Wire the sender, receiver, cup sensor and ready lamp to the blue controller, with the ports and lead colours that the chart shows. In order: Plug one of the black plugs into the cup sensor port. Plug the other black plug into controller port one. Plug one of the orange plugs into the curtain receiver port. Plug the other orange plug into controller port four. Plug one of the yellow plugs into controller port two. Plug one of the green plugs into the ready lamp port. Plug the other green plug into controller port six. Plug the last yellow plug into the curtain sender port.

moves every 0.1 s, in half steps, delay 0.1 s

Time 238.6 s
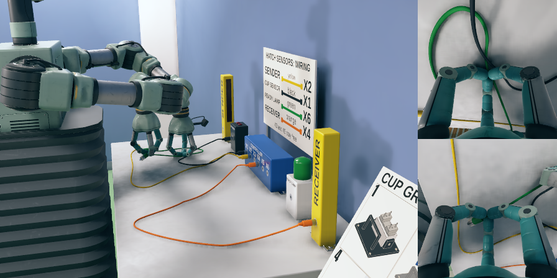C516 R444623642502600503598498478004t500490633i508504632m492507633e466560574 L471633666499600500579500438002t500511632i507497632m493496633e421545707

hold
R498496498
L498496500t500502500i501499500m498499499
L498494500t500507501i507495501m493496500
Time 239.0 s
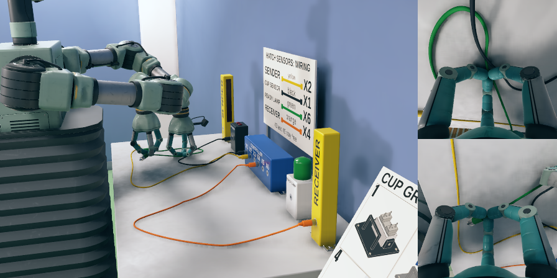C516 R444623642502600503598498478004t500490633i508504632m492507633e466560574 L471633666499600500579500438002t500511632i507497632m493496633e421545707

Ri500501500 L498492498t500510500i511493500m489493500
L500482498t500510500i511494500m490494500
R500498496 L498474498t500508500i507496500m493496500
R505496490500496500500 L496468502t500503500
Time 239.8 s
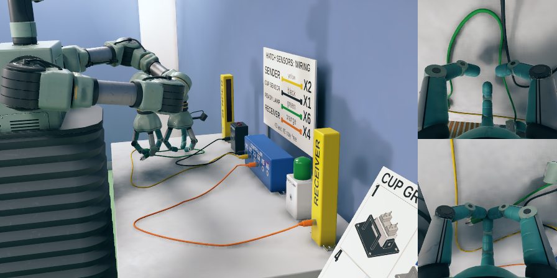C516 R446623640502600503599498483004t500490633i508505632m491506633e468561571 L469626669500600500580500440028t500523632i519489633m481489633e416540710

R535494454500476500500e524514449 L419442543505442486500
R537494452500476500500e524510449 L409456540503420484500
R535494456500476500500e519508457 L407466536499408486500
R529494464498482500500e515508463 L410478532496404496500
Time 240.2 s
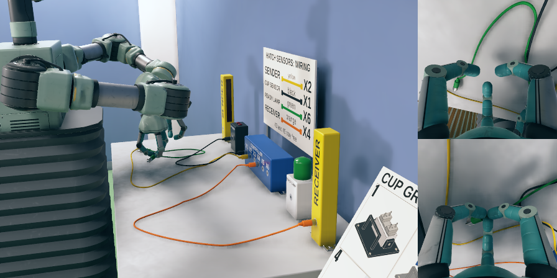C516 R452622633502600503600498496004t500490633i508505632m491506633e472562563 L456618676507600503595494470028t500522632i519489633m481489633e398538718

R522494473500486500500e510506475 L412488530492406501500
R511496485 L418500526491420507500
R505498492500496500500 L426512525491436507500
L445516516494458506500
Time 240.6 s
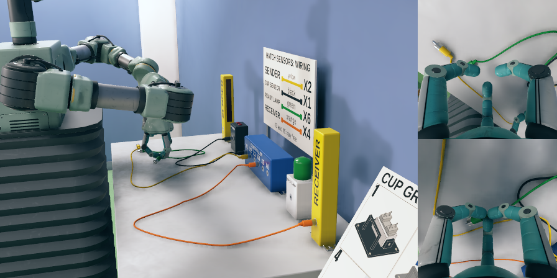C516 R456622629501600503600499504004t500490633i508505632m491506633e473563559 L442616682506600503598494521028t500522632i519489633m481489633e383541722

L465516510496476504500
L484508503
hold
hold
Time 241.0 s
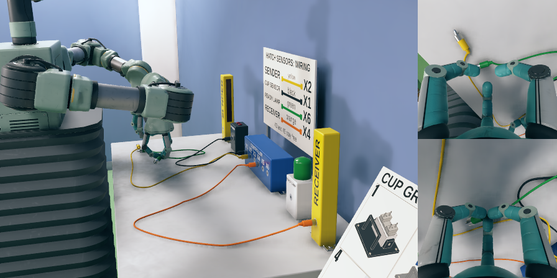C516 R456622629501600503600498505004t500490633i508505632m491506633e473563559 L436619684503600501594497535028t500522632i519489633m481489633e379542723

L498498498
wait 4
L498496496
hold
hold
L509508493502512498500t500499500i498501499m502501499
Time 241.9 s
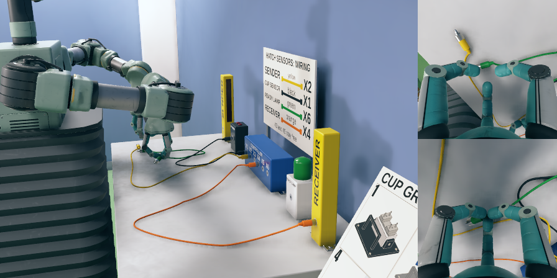C516 R456622629501600503600499505004t500490633i508505632m491506633e473563559 L436619684503600501594497535028t500522632i519489633m481489633e379542723

L515520491502526498500t500496498i495503497m505503497
L521534487502534500500t500499500i498501499m502501499
L519542489500532500500t500497499i496502498m504502498
L513544493500522500500t500500501i500500501m500500501
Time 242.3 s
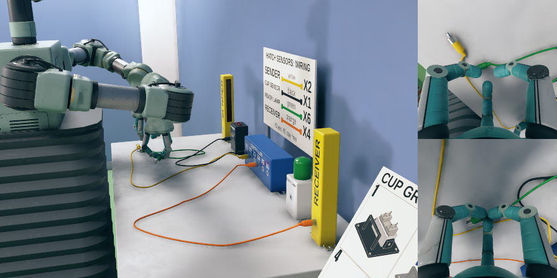C516 R456622629501600503600498505004t500490633i508505632m491506633e473563559 L439623683503600501597496522022t500520632i516491631m484491631e384544722

L506542496500514498500i501499502m499499502
L502536498m498499502
R496496498 L498530496i502499501
L498522498
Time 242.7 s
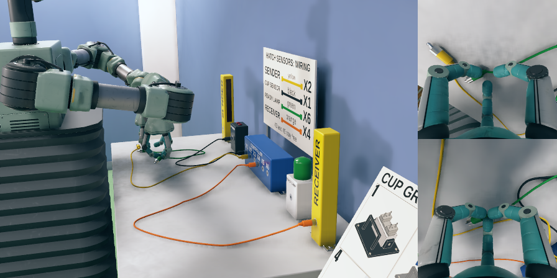C516 R456622629501600503600499505004t500490633i508505632m491506633e473563559 L440630682504600501599496514023t500520632i516490633m484490632e386546722

L498516498
L498508498
L496504498
L496502496
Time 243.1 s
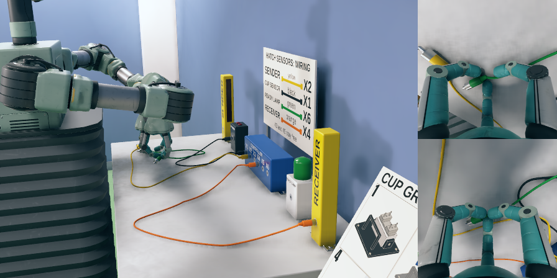C516 R456622629501600503600499505004t500490633i508505632m491506633e473563559 L440633682504600501599496514023t500520632i517490632m483490632e387547722

hold
hold
L498500498t500496500i497501501m503501501
Lt500495500i496502501m504502501
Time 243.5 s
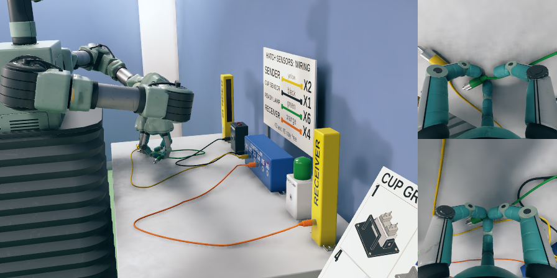C516 R456622629501600503600498505004t500490633i508505632m491506633e473563559 L440633682504600501599496514022t500519632i517491632m484491632e387547722

hold
Lt500496500i496502500m504502500
Lt500496500i496502500m504502500
Lt500501500i499500500m501500500
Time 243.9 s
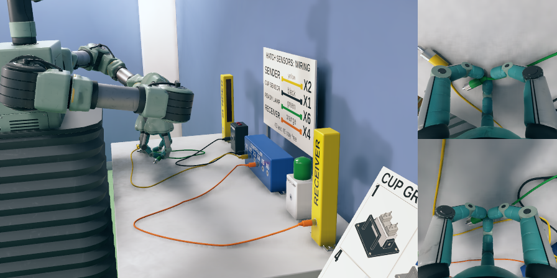C516 R456622629501600503600499505004t500490633i508505632m491506633e473563559 L440633682504600501599496514010t500513632i512494632m489494632e387547722

Lt500498498i495502497m505502497
Lt500494496i491505494m509505494
Lt500490494i487507491m513507491
hold
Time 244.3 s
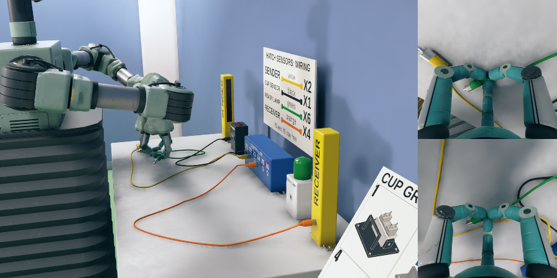C516 R456622629501600503600499505004t500490633i508505632m491506633e473563559 L440634682504600501599496514004t500509630i510496630m491496630e387547722

Lt500497499i493502497m507502497
L498490496t500500501i496500499m504500499
L498482496t500501501i497500500m503500500
L498474498i497500500
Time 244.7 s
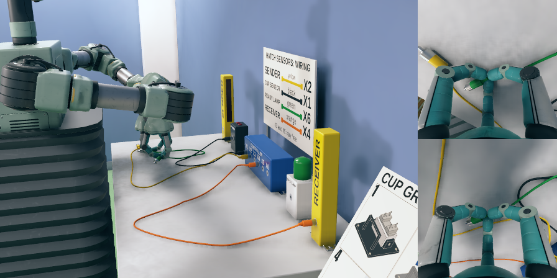C516 R456622629501600503600499505004t500490633i508505632m491506633e473563559 L440633682504600501599496514005t500510631i510496631m491496632e387547722

L498470498m503500499
L498464498i497500499e498480502
L498462498e500480500
L498462498e498482500
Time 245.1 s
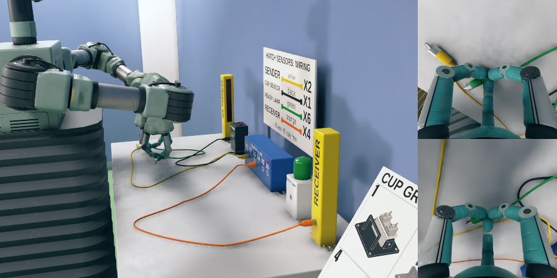C516 R456622629501600503600498505004t500490633i508505632m491506633e473563559 L440628682504600501599496514005t500510631i510496632m490496632e385544722

L496466498
L498476498
L498486498
hold
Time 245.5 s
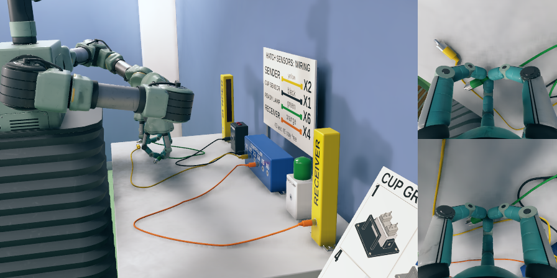C516 R456622629501600503600499505004t500490633i508505632m491506633e473563559 L440624682504600501599496514005t500510631i510496632m490496632e384543722

Lm503500499
hold
Li498500499
hold
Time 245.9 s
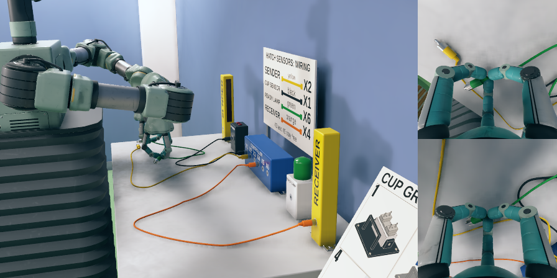C516 R456622629501600503600499505004t500490633i508505632m491506633e473563559 L440624682504600501599496514006t500510631i510496632m490496632e384543722

R498492496 L498492498
R496486496 L500486498
R494468494 L500466500
R491446489 L500444498
R492420477500498498500 L500418498
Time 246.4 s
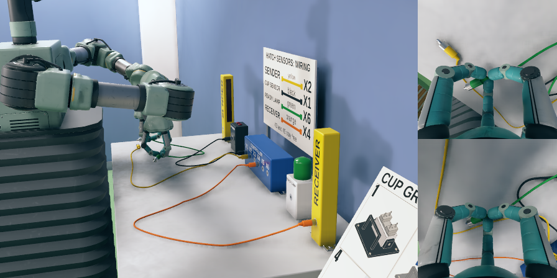C516 R455618628501600503600498505004t500490633i508505632m491506633e474559559 L440620682504600501599496514006t500510631i510496632m490496632e384542722

R493400461500494498500e520426475 L500400498
R500394444502488498500 L500394498
R511400427502478496500 L502396496
R522414413505468492500 L505408492
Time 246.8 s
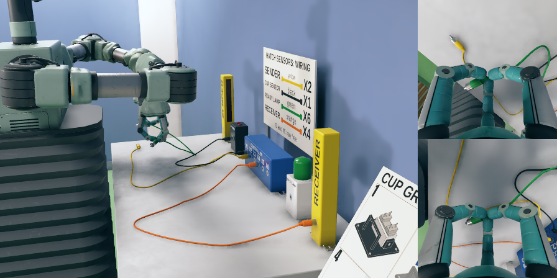C516 R455602621503600504599497510004t500490633i508505632m491506633e478547552 L440604682505600501599495514006t500510631i510496632m490496632e381537723

R531432404507460486500e525468401 L511420489502504502500
R535448400509454481500e521492393 L517434481502510500500
R537462400510450477500 L524446470504520498500
R539472400508448472500 L529458456506528494500
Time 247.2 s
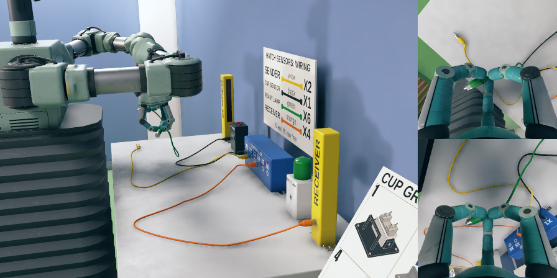C516 R461592605511599511593486534004t500490633i508505632m491506633e481543535 L443592680504600501599495509006t500510631i510496632m490496632e384532722

R541480403506446470500 L532466444511538491500
R543486403502446468500e496536387 L530474436513544489500e561466480
R545492405498444466500e489546391 L531480430513550485500e564464474
R547498405490444467500e485548397 L531484426513552483500e564468474
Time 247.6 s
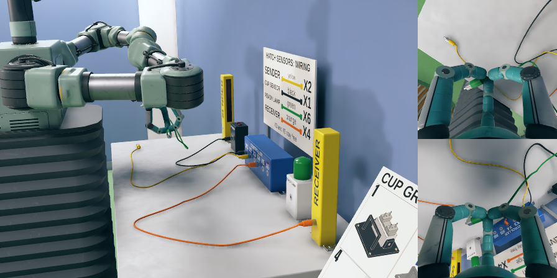C516 R468590589523595518574470560004t500490633i508505632m491506633e481547515 L449588671511599506598490485006t500510631i510496632m490496632e394526718

R548500407484444471500e481544398 L531486424513554481500
R550504409478444474500e476542404 L531490424513554481500
R552508411475444478500e470544410 L531494422513556481500
R552510411471444480500e468544418 L532496418513558483500
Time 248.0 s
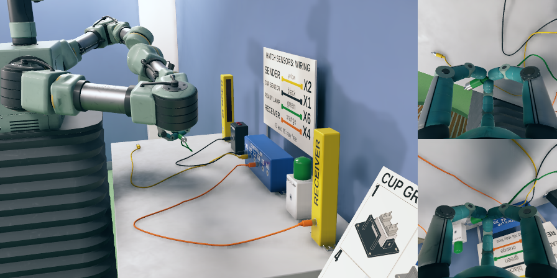C516 R477591574532593518546468583004t500490633i508505632m491506633e477554499 L454586658524597508588482455006t500510631i510496632m490496632e404522713

R554512411469444482500e465546425 L536496410513564485500
R556518414467444486500 L537500404513568487500
R558520416467444490500 L539500402515572491500
R560522420466444496500 L541500403517574493500
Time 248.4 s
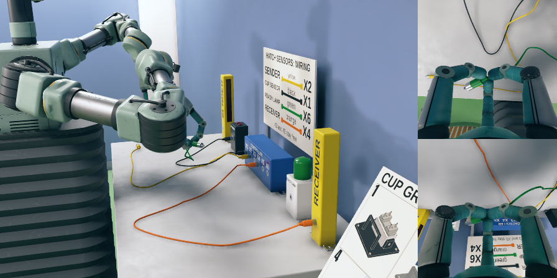C516 R486593560535593512514482597004t500490633i508505632m491506633e471561487 L461586643534594505563481425006t500510631i510496632m490496632e417519705

R561524422466446504500 L541500403516574497500
R563528424465446510500e474538474 L541504401518572501500
R567530426467446516500e481536487 L541506401519570509500
R569534431469446520500e486530493 L543510401523568516500
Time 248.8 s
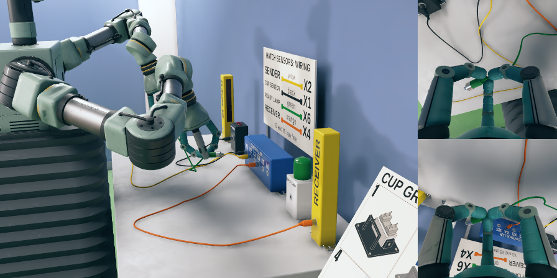C516 R497598547528596504483501599004t500490633i508505632m491506633e466567481 L468587627535594500526490404006t500510631i510496632m490496632e431515693

R573538435472446522500e496520504 L543512401524568524500
R576544441476448522500e501520514 L545516401526566528500
R580550447480450523500e506518522 L545518401526564532500
R585558456487456519500 L547526399524560532500
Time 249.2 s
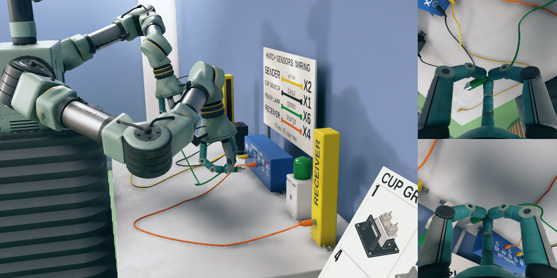C516 R508605537516599497457509590004t500490633i508505632m491506633e465569481 L474589612523597503493505400006t500510631i510496632m490496632e441513678

R589562464489462513500 L549532397522556530500
R584566478493470508500 L551542401518548523500
R575564489496480504500 L550548407513538515500
R558554500498488500500 L543550425507526509500
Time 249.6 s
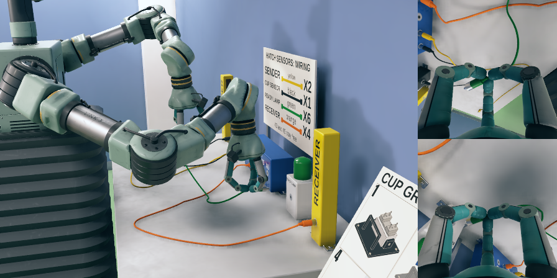C516 R524617530507600494438509578004t500489633i508505632m491506633e467577490 L484597593507599512459514410006t500510631i510496632m490496632e454515648

R538536505 L534542446
R520518507 L520530469
L509514487
hold
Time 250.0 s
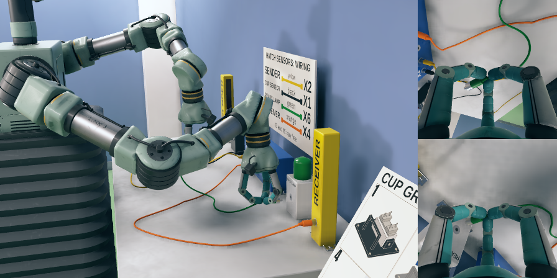C516 R529622531508600494436510576004t500489633i508505632m491506633e468581496 L488603586506599513454514413006t500510631i510495632m490496632e457521639

R498496502
hold
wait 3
R496494504 L496498504
R496494506 L496498506
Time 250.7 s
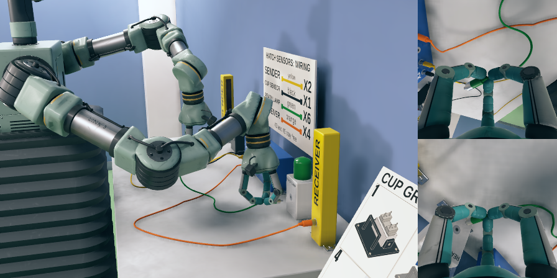C516 R529623531508599494436510576004t500489633i508505632m491506633e468581496 L489603586507599513454514412006t500510631i510495632m490496632e457521639

hold
hold
hold
hold
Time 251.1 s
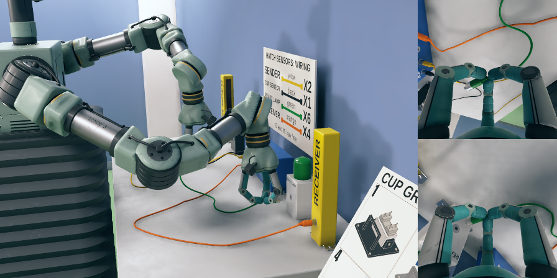C516 R529622531508599494436510576004t500489633i508505632m491506633e468581496 L488603586507599513454514412006t500510631i510495632m490496632e457521639

R502492502500500494500
R508490503501500490500
R512490503503500488500
R514492503503500490500
R512496505
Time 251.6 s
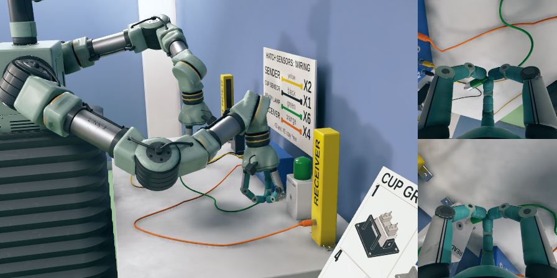C516 R531621532514599495436512576004t500489633i508505632m491506633e467582496 L488603586507599513454514412006t500510631i510495632m490496632e457521639

R512496505
R510496505
R510494505
R508496505500500498500
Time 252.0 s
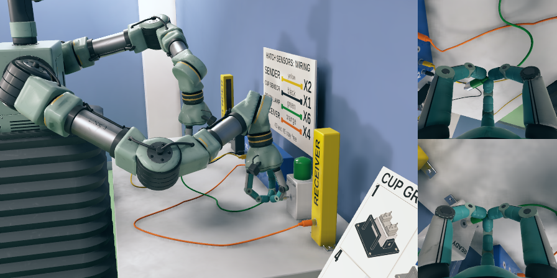C516 R534622532515599495437513576004t500489633i508505632m491506633e468582498 L488603586507599513454514412006t500510631i510495632m490496632e457521639

R508496505500500496500
R512496505
R516494505500500494500
R522494507
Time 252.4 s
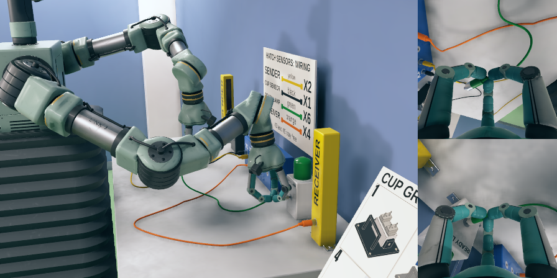C516 R536622532516599496437514576004t500490633i508505632m492507632e468582499 L488603586507599513454514412006t500510631i510495632m490496632e457521639

R526494508
R523496510
R515496509
R504494506
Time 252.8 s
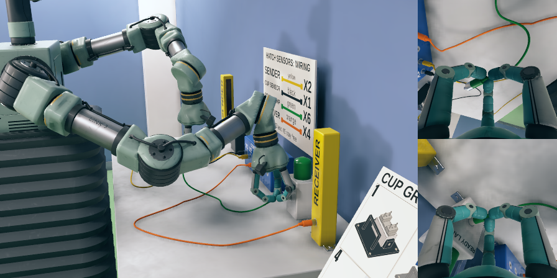C516 R538622532517598495437515576005t500491632i508506633m493509632e469582501 L488603586507599513454515413006t500510631i510495632m490496632e457521639

R496494506
R488494503
R480494501e492510493
hold
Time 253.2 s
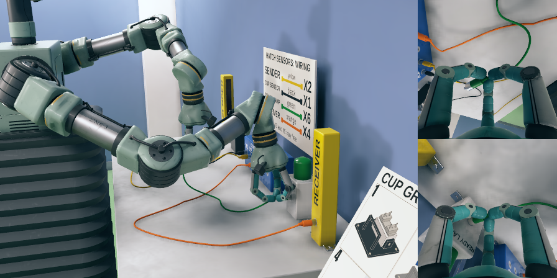C516 R537622533518598496437515576005t500490633i508505632m492507633e469582499 L489603586507599513454514412006t500510631i510495632m490496632e457521639

R484494501
L494494502
hold
hold
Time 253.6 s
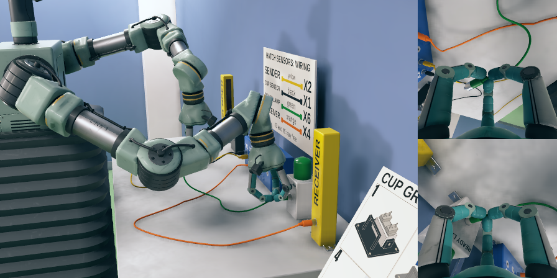C516 R536621533518598496437515576005t500489633i508505632m490505633e468583499 L488603586507599513454514412006t500510631i510495632m490496632e457520639

hold
hold
Rt500500499i501500500m501500499
R494496500t500497500i504502500m498502499
Rt500493500i507504500m495504499
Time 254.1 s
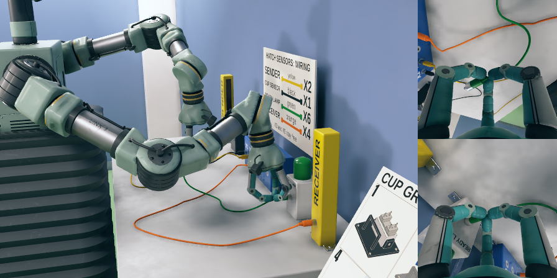C516 R535621533518598496437515576007t500489633i509505632m489505633e468583499 L489603586507599513454514412006t500510631i510495632m490496632e457520639

Rt500492500i508504500m494504499
Rm495503500
hold
R498496502
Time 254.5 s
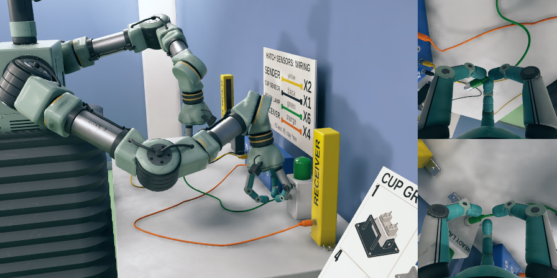C516 R535621532518598496437515576022t500481633i516509632m483509632e467583498 L488603586507599513454514412006t500510631i510495632m490496632e457521639

hold
R494492502t500494500i505503500m495503500 L500498500500502500500
R488488499 L504500496
R474474492500500498500 L515504489498508500500
R459456483500500494500 L525508480494516498500
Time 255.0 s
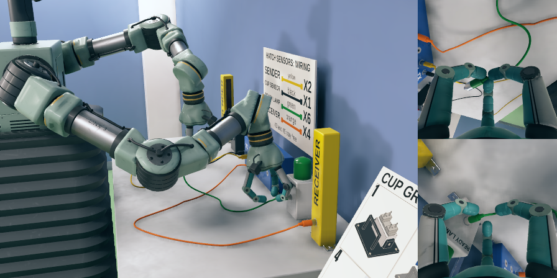C516 R534620532518598496437515576033t500475633i521512632m479512632e467583497 L490603586507599512453514413006t500510631i510495632m490496632e457521638

R438438470499500486500 L538516473488530495500
R417428454500500476500 L546522471484544493500
R402426437498500470500 L550528473481556491500
R393430421496500470500 L554532478481564489500
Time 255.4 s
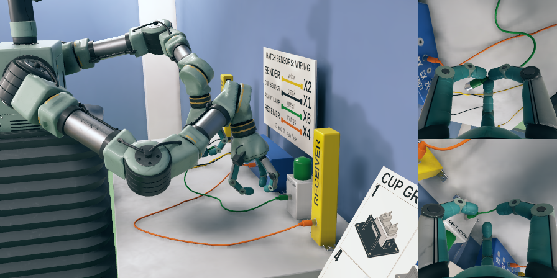C516 R523610525529595495439522576034t500475633i521512632m479512633e461580481 L497607580511599503435510424006t500510631i510495632m490496632e458526638

R392438406494500476500e418466374 L554536480483570489500
R395448397491500483500e412458380 L555538484485572491500
R403458397491500491500e413454394 L559540488484570493500
R416466404492502495500 L561542492486564493500
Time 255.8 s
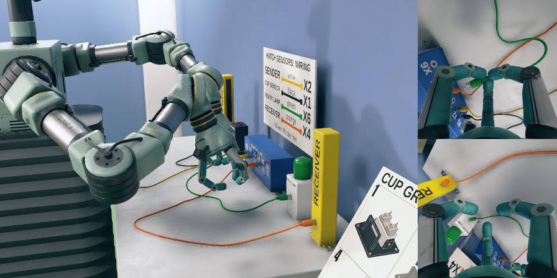C516 R506601509541591491443533575034t500475633i521512632m479512633e446573460 L507614577514598488411507455006t500510631i510495632m490496632e459535639

R435474425494502498500 L560542496488554493500
R455480449 L556540500490540495500
R474486474 L548532503494526496500
R487492489 L534524506496514498500
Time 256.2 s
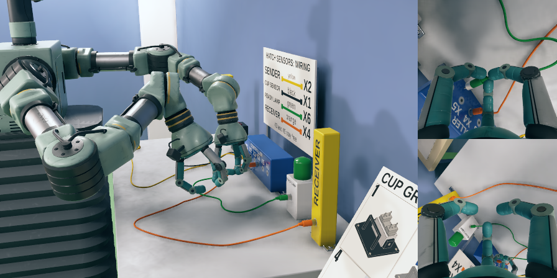C516 R497598499542590489444536575034t500475633i521512632m479512633e436566450 L517621576512597479403507479006t500510631i510495632m490496632e460545635

L518514505
L508504505
hold
hold
